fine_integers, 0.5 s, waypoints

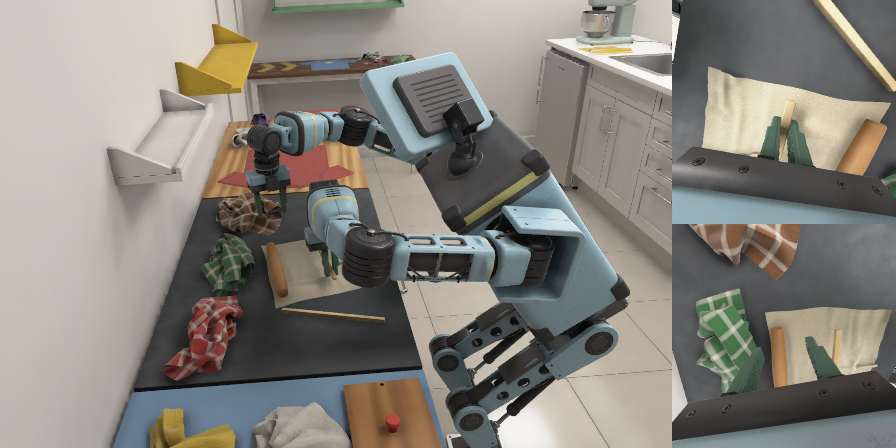R 633 -190 931, 0 -2 -100, -94 -34 1, 58. L 482 4 841, -2 9 -100, 98 21 0, 11. Base. Camera 517 1195 1600, -4 -88 -46, -100 7 -4
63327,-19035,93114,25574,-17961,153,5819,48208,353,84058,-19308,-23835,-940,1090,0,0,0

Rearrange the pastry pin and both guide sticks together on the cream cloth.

64559,-16460,91371,24321,-19640,183,5819,48268,368,82274,-19372,-23798,-937,721,-15,-18,1
